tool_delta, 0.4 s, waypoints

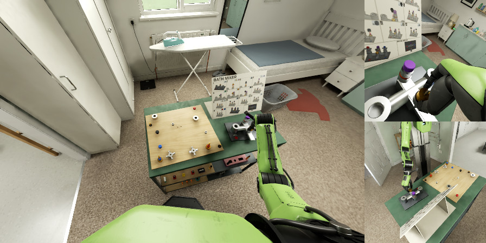R 446 645 442, -7 99 10, 82 0 58, 16, tips 14 25 124, 15 69 125, 7 44 70, -10 42 61. Base. Camera 734, 0 80 60, 100 0 0

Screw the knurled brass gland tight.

R500500500500500500492t482507500i518493500m500500499r500500500 B500500500
